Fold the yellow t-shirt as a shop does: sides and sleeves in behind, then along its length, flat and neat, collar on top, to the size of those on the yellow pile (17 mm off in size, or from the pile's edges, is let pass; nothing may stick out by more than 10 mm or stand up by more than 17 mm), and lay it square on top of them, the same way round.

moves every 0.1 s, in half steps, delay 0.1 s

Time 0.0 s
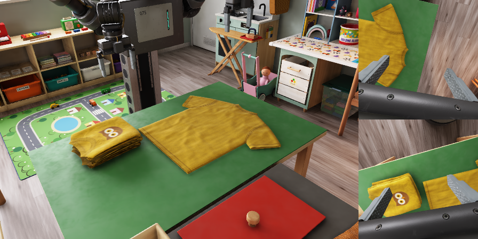C532 R436605511500600500583500555110e379524531 L556580554500600500583500555110e545514618

hold
B500500497
B501500489
B503500477
R497500499 B504500464
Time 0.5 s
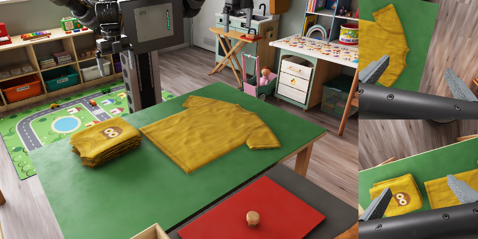C532 R434604511500600500584500554110e377524532 L555580552500600500584500554110e544514617

L495500496 B505500453
R496500500 B506500444
R497500502 B507500436
R498500501 B508499429
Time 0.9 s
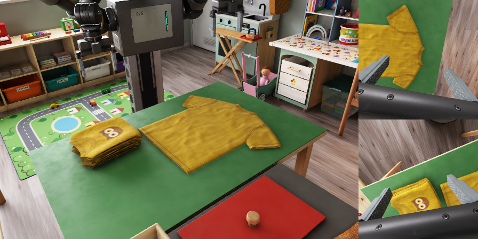C532 R414604512500600500591500541110e363524540 L539580535500600500591500541110e539514603

B509499423
R497500499 L497500499 B509499420
B509499417
B509499417
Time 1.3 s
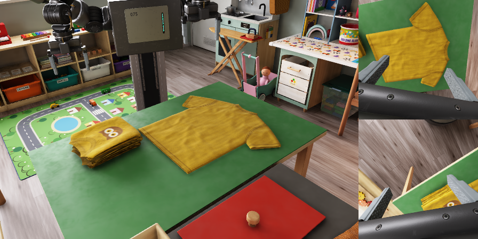C532 R384605519500600500598500520110e341524557 L512580514500600500598500520110e527514581

B509499419
B508499424
B508499428
B507499435
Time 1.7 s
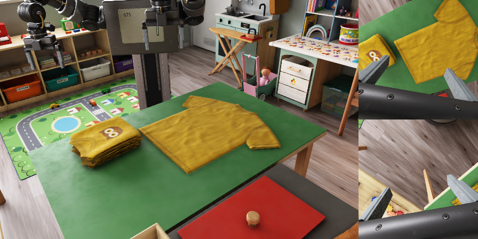C532 R355605534500600500600500497110e322524581 L478580500500600500600500497110e508514561

B506500444
R503500501 L503498501 B505500453
R504498500 B504500463
L504500500 B503500474
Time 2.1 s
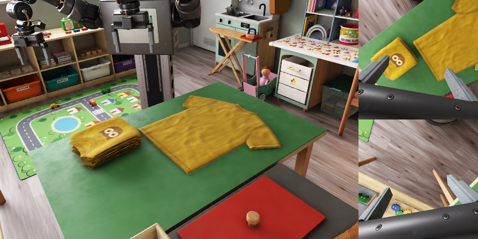C532 R339605547500600500598500482110e312524600 L455580495500600500598500482110e492514549

B502500487
R503500498 L506500499 B505500496
B515500500
B530500501
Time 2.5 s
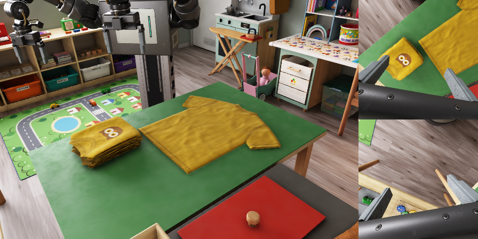C532 R335604550500600500598500478110e310524605 L450580493500600500598500478110e487514546

B544500501
B554500501
B561500501
L500500500 B563500501
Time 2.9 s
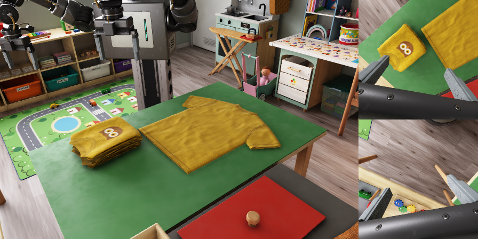C532 R331605531500600500598500478110e307524590 L446580474500600500598500478110e484514530

B560500501
B553500500
B542500500
B529500500
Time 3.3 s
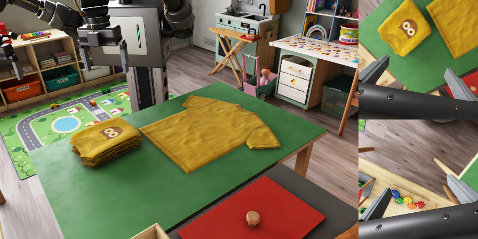C532 R326605505500600501598500478110e301524561 L440580449500600501598500479110e478514502

hold
B504500505
B501500515
B504500528
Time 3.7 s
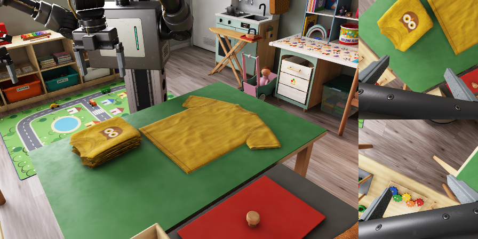C532 R326605501500600500598500479110e300524557 L441580446500600500598500479110e478514499

R503502494 L504504495 B506500540
B509500551
B510501560
R503498501 L504498502 B511501569
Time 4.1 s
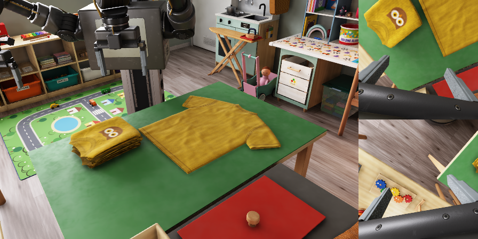C532 R338605485500600500600500491110e305524541 L459580445500600500600500491110e488514501

B511501574
R502498499 B512501579
B513501581
L503500501 B514501582
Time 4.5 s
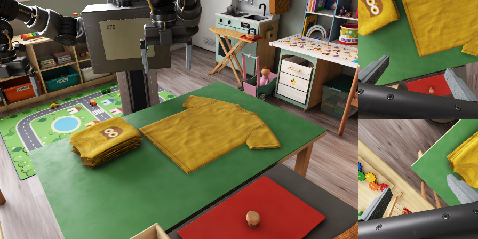C532 R364605462500600500599500513110e319524510 L491580449500600500599500513110e507514509

R503500501 L503500501 B513501581
B512501578
B511501573
B511501564
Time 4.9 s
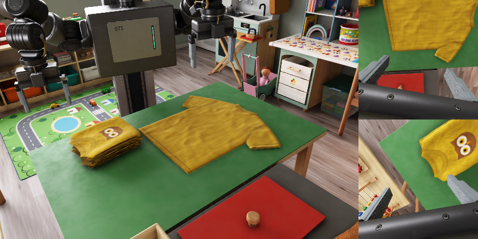C532 R397605444500600500594500535110e342524479 L524580460500600500594500535110e525514522

B509501556
R497500499 L497500499 B507500545
R496500500 B505500535
R495498503 L496498500 B504500522
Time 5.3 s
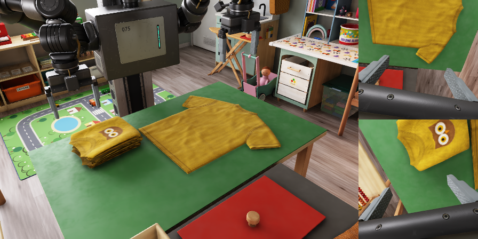C532 R420605436500600500587500549110e363524462 L543580471500600500587500549110e536514534

B502500510
R496500500 L496498498
hold
hold
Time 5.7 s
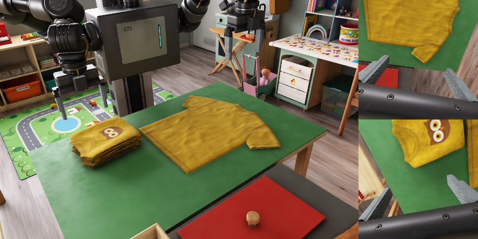C532 R424605435500600500586500552110e368524458 L546580473500600500586500552110e538514537

hold
hold
hold
hold
R507502500500496500460 L503506498500504500460
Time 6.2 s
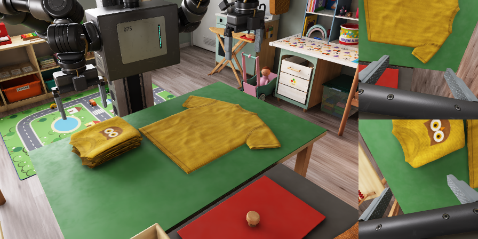C532 R424605435500600500586500551110e368524458 L546580473500600500586500551110e537514537

R519504501500490500460 L510512497500508500460
R531506498500484500460 L515522494500514500460
R538508499500480500460 L518526492500518500460
R545512497500476500460 L522534490500522500460
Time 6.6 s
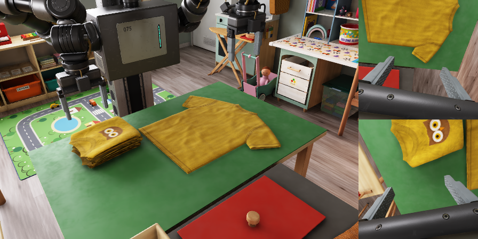C532 R427605435500600500583500556093e370524457 L547582472500600500588500547084e538515536

R552514498500472500460 L524538489500524500470e513514495
R559518498500468500468 L527544487500528500500
R566518499500466500500 L530548488500532500500
R571522499500462500500 L531554487500536500500
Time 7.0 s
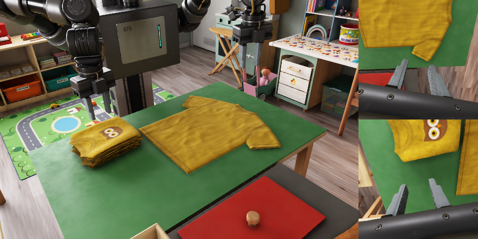C532 R437608434499600500571500571035e380524455 L552589470500600500595500532040e541518535

R574522497499460498500e572502493 L531554485500536500500e525542483
R574524497499460498500 L531556485500536500500e526548481
R571526496500460500500 L529556486498536501500e528548480
R570528497500460500500 L527558487500536500500e521544484
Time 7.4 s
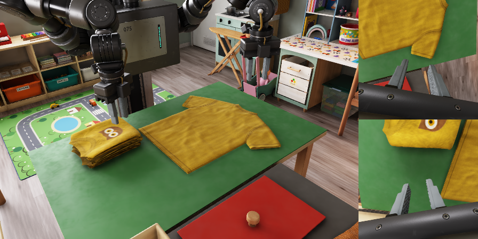C532 R451612434500600500550500587032e394525453 L558600467500600501600500508040e545525531

R570530497499460498500e565530488 L527558487499536498500e520544482
R570532497499460498500e565536488 L525558488499536498500e515546482
R569534495500460500500 L525558488500536500500e516548484
R569534495500460500500 L523560487500536500500e513548483
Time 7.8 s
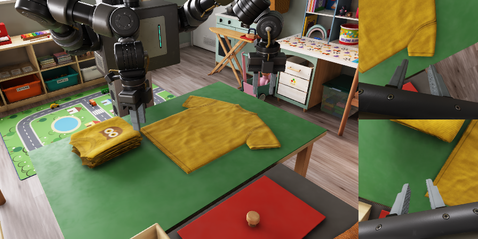C532 R465618433500600500524500597032e408530452 L563611464500600500599500483040e549534527

R568536498499462498500 L524560489500536500500e511548482
R564540498499462498500 L520560491500534500500e510548485
R561542497500460500500e563544501 L517560490499534498500e508550486
R560546496500460500500 L517562490499536498500e508550486
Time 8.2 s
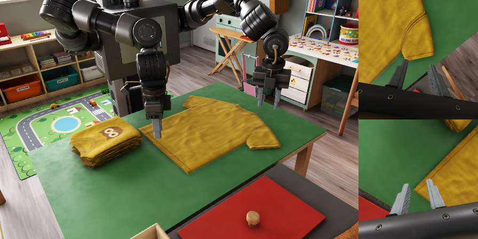C532 R479626433500600500497500600032e422535453 L568623462500600500591500459040e551544524

R558550497500460500500 L517562490500536500500e505554485
R554552494499462498500e555548508 L516560491500536500500e503554485
R548552495499462498500e550552506 L512558493500534500500e501552486
R539554496499466498500e542550506 L510554494500530500500e500548488
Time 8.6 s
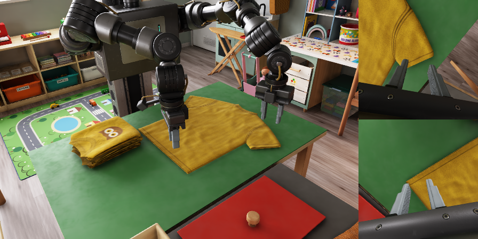C532 R491637432500600500467500594032e437547454 L572637460500600500577500436040e552557520

R530548497499470498500e536544507 L509550495500528500500e499542487
R524544498500474500500e527542503 L507542496500524500500e498536492
R520538498500478500500e523536503 L505536497500520500500e499528494
R513530499500482500500 L502526496499514498500e500522496
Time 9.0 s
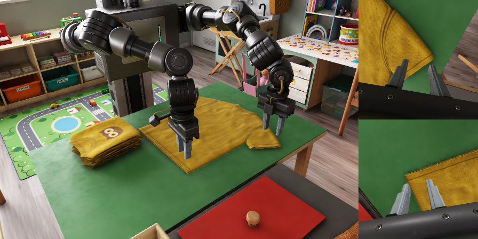C532 R497645431500600500450500587032e443553455 L573646459500600500565500424040e551563518

R507524500499486498500 L502522499499512498500
R504512500
hold
hold
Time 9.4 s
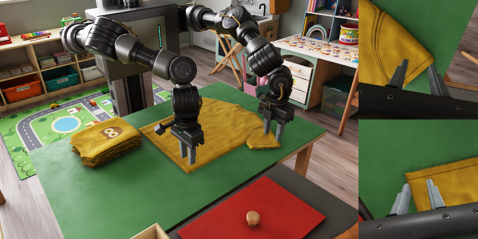C532 R499650431500600500442500581032e445557455 L574650459500600500558500419040e551567518

L500500500
hold
R500504500 L500504500
R500510500 L500508500
R497516499499500503500e503520498 L500514500
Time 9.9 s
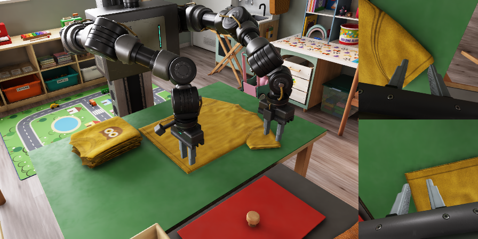C532 R499651431501600500442500582032e445557455 L574651459500600500558500419040e551567518

R497520499e502526496 L501518502501500502500
R499520498 L501518502
R499520498 L503516501
R500514500 L501512502
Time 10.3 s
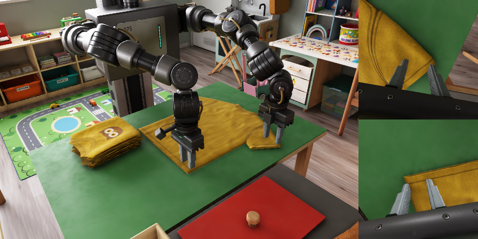C532 R499655430499600500442500581032e446562455 L574654459500600500558501419040e551569517

R498506501
hold
hold
R500500500
L500500500
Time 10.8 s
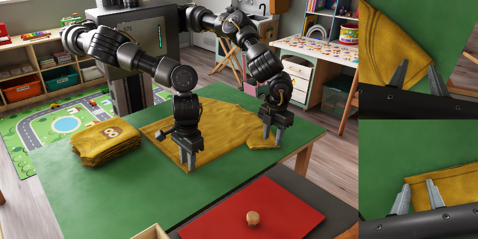C532 R498656430499600500442500582032e446563455 L574655459500600500558500419040e551571517

R500502500 L500502500
R500504500 L500506500
R500506500 L500508500
R500508500 L500508500
R500508500 L500506500
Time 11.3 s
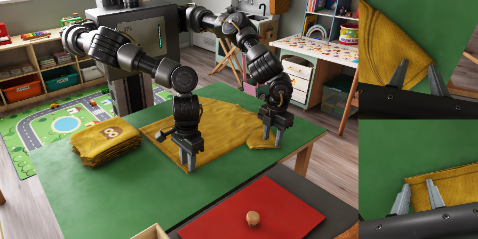C532 R498657430499600500442500582032e446563455 L574657459500600500558501419040e551571517

R498506501 L500506500
R500506500 L500506500
L500506500
R500506500
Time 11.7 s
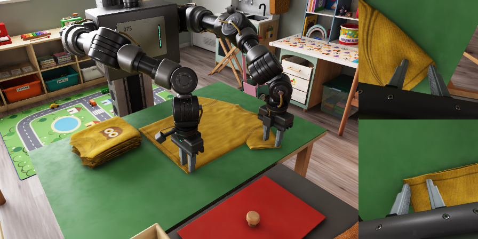C532 R498657430499600500442500582032e446564455 L574657459500600500558500419040e551572517

R500506500500498500500
hold
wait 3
R500506500500500500494 L500506500500500500492
R498506501 L499506503
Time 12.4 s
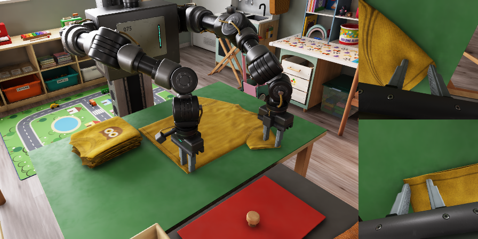C532 R498657430499600500442500581032e446564455 L574657459500600500558500419040e551572517

R498506504500500500490 L498508504501500502490
L497508506501500502494
R498508504500500500497 L495508507500500500490
L495506507
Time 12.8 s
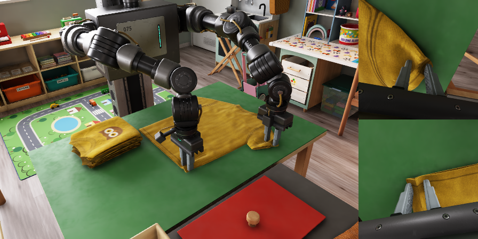C532 R498657431500600500442500581019e446564455 L574657460500600500559500419021e552571518

R498506504500500500496 L495508507501502502494
R496506505 L495508507
R496508505500500500494 L495508507503500501495
R496508505 L493508508
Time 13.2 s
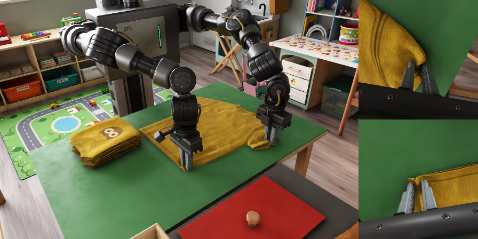C532 R497657432500600500442500581009e445563454 L573657461499600499558500419009e555570519

R496506505500500500495 L495508507500500500495
R495508507 L495508507
R495508507 L495508507
L495508507503500501500
